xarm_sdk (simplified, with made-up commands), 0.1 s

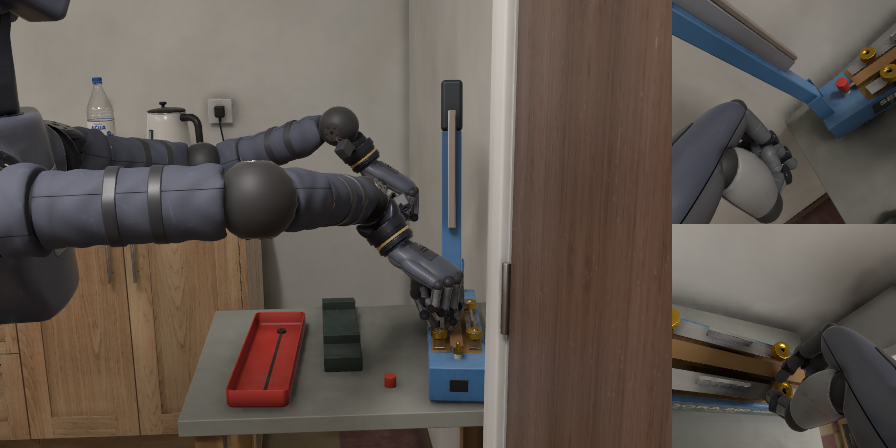R 674 -54 80, 6 -3 -100, 82 -57 6, 2, tips 18 36 123, 17 60 125, 6 44 63, -10 41 57, -21 40 52. L 670 241 150, 0 0 -100, -97 24 0, 0, tips 21 -44 80, 18 -47 124, 6 -43 74, -10 -40 66, -23 -38 59. Base. Camera 373 -1163 525, 13 96 -24, 99 -14 -2
right.set_servo_cartesian([673.8, -53.7, 80.0, 176.5, -0.6, 55.2])
right.set_gripper_position(14)
right.move_thumb(18.3, 35.6, 122.7)
right.move_index(16.8, 60.5, 124.6)
right.move_middle(6.5, 44.0, 63.5)
right.move_ring(-10.1, 40.8, 56.9)
right.move_little(-21.2, 40.2, 51.7)
left.set_servo_cartesian([670.2, 241.3, 150.0, 179.9, 0.0, -104.0])
left.set_gripper_position(0)
left.move_thumb(21.0, -44.3, 80.1)
left.move_index(17.8, -47.0, 124.3)
left.move_middle(6.0, -43.4, 74.2)
left.move_ring(-10.0, -39.9, 66.3)
left.move_little(-22.5, -38.4, 59.5)
base.move(0.0, 0.0, 0.0)

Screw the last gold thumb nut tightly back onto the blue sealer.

right.set_servo_cartesian([670.1, -57.8, 79.7, 176.6, 0.3, 50.8])
right.set_gripper_position(0)
right.move_thumb(19.1, 52.0, 116.4)
right.move_index(18.8, 39.5, 116.7)
right.move_middle(6.4, 44.8, 62.7)
right.move_ring(-10.0, 42.7, 56.1)
right.move_little(-20.7, 40.2, 51.4)
left.set_servo_cartesian([669.0, 239.6, 151.2, 179.9, 0.1, -104.0])
left.move_thumb(21.0, -44.5, 80.2)
left.move_index(17.7, -47.4, 124.7)
left.move_middle(6.0, -43.4, 74.1)
left.move_ring(-9.5, -40.2, 66.4)
left.move_little(-22.5, -38.4, 59.4)
